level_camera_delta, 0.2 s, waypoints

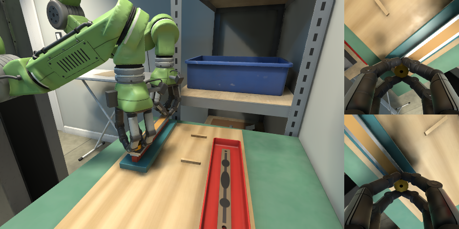R -87 226 386, -1 100 0, 62 0 -78, 0, tips 19 -8 144, 18 7 144, -18 5 144, -18 -7 144. L -25 227 608, 0 100 0, -83 -1 -55, 0, tips 19 8 145, 18 -8 146, -18 -5 144, -18 7 145. Base. Camera 297, 0 37 93, 100 1 0

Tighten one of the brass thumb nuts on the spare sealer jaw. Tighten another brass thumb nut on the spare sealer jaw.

R500499501500452499522t500489502i500512502m500514502r500488502 L500497501500448500522t499511502i500490501m500486502r500513501 B500500500
